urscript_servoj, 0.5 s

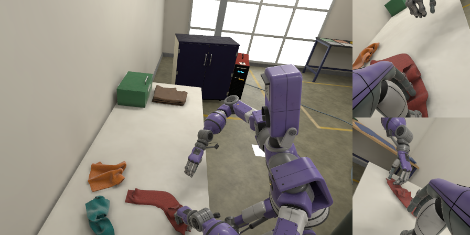R joints 96 74 -98 126 94 -16 -30, 401 -120 83, 15 31 -94, 40 85 34, 36, tips 15 21 124, 21 72 125, 4 72 125, -13 72 122. L joints 79 63 -77 118 66 -43 -1, 430 144 23, 0 0 -100, -56 83 0, 29, tips 15 -25 124, 21 -69 125, 4 -69 125, -12 -69 122. Torso joints 416. Base. Camera 531 742 991, -1 -84 -54, -99 -5 9
servoj([1.6824, 1.2914, -1.7162, 2.2037, 1.6345, -0.2752, -0.5193]) # right
rq_move(160) # right
set_thumb([0.015, 0.021, 0.124]) # right
set_index([0.021, 0.072, 0.125]) # right
set_middle([0.004, 0.072, 0.125]) # right
set_ring([-0.013, 0.072, 0.122]) # right
servoj([1.3853, 1.0965, -1.3398, 2.0668, 1.1457, -0.7485, -0.0098]) # left
rq_move(179) # left
set_thumb([0.015, -0.025, 0.124]) # left
set_index([0.021, -0.069, 0.125]) # left
set_middle([0.004, -0.069, 0.125]) # left
set_ring([-0.012, -0.069, 0.122]) # left
set_torso([0.416])
set_base([0.000, 0.000, 0.0000])

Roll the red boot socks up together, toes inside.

rq_move(158) # right
set_index([0.020, 0.073, 0.126]) # right
servoj([1.3726, 1.0897, -1.3435, 2.0545, 1.1335, -0.7361, -0.0122]) # left
rq_move(178) # left
set_thumb([0.015, -0.025, 0.125]) # left
set_index([0.021, -0.069, 0.126]) # left
set_middle([0.004, -0.068, 0.125]) # left
set_base([0.000, 0.000, -0.0001])
